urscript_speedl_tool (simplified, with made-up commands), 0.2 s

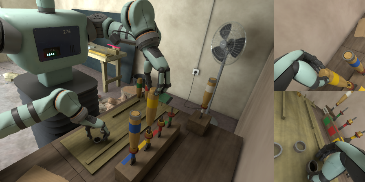R -135 467 451, 0 100 -1, 100 0 1, 39, tips 13 13 104, 20 65 105, 5 65 105. L 58 200 377, 1 100 -1, -65 1 76, 16, tips 13 -24 104, 20 -53 105, 5 -52 105. Base. Camera 491, 2 48 88, 100 -5 0

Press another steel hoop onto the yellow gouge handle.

right: speedl(in_tool([-0.003, -0.003, 0.039, 0.00, 0.00, -0.02]), a=5)
right: rq_move(154)
right: set_thumb([0.000, 0.007, 0.000])
right: set_index([0.000, -0.010, 0.000])
right: set_middle([0.000, -0.006, 0.000])
left: speedl(in_tool([0.002, -0.001, 0.021, 0.09, 0.01, 0.00]), a=5)
left: rq_move(251)
left: set_thumb([0.000, 0.000, 0.000])
left: set_index([0.000, 0.000, 0.000])
left: set_middle([0.000, 0.000, 0.000])
set_base([0.000, 0.000, 0.00])
